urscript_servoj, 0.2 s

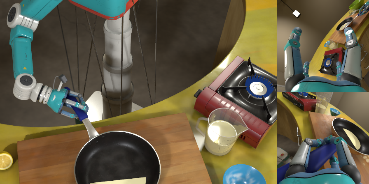R joints -43 12 43 109 -71 66 -151, 184 -496 134, 89 32 -32, 18 -90 -40, 1, tips 0 -7 121, 12 0 121, 0 8 122, 6 0 118. L joints 14 41 -8 134 -88 47 -117, 376 121 397, 33 -94 -7, -94 -33 1, 126, tips 0 73 123, 73 0 123, 0 -73 123, -73 0 123. Torso joints 670. Camera 715 -1128 1268, -29 55 -78, 86 51 4
servoj([-0.7481, 0.2082, 0.7433, 1.8948, -1.2367, 1.1522, -2.6387]) # right
rq_move(253) # right
set_thumb([0.000, -0.007, 0.121]) # right
set_index([0.012, 0.000, 0.121]) # right
set_middle([0.000, 0.008, 0.122]) # right
set_ring([0.006, 0.000, 0.118]) # right
servoj([0.2370, 0.7141, -0.1477, 2.3324, -1.5445, 0.8151, -2.0411]) # left
rq_move(0) # left
set_thumb([0.000, 0.073, 0.123]) # left
set_index([0.073, 0.000, 0.123]) # left
set_middle([0.000, -0.073, 0.123]) # left
set_ring([-0.073, 0.000, 0.123]) # left
set_torso([0.670])

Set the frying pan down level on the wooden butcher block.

servoj([-0.7320, 0.1842, 0.7417, 1.8573, -1.2138, 1.1579, -2.7304]) # right
rq_move(255) # right
set_thumb([0.000, 0.018, 0.101]) # right
set_index([-0.020, 0.000, 0.093]) # right
set_middle([0.000, -0.030, 0.086]) # right
set_ring([0.034, 0.000, 0.086]) # right
servoj([0.2346, 0.7150, -0.1449, 2.3338, -1.5415, 0.8154, -2.0431]) # left
